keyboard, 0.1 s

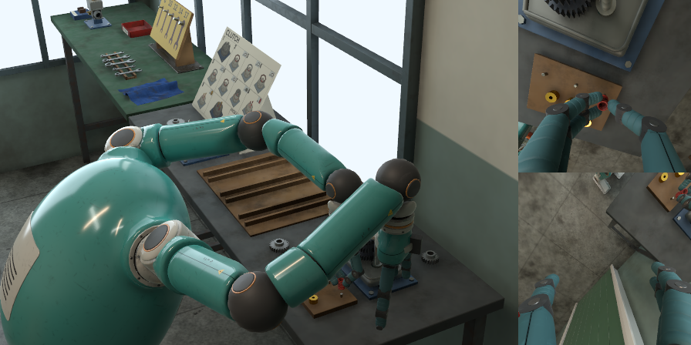R 203 845 1061, 0 100 1, 37 -1 93, 126, tips 0 -75 146, 12 74 147, -12 74 147. L 145 1008 1326, 0 100 0, 69 0 -72, 6, tips 0 12 145, 12 -11 147, -12 -11 147. Base. Camera 1070, -2 49 87, 100 4 0

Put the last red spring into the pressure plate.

L> a6 r15 w13 x6
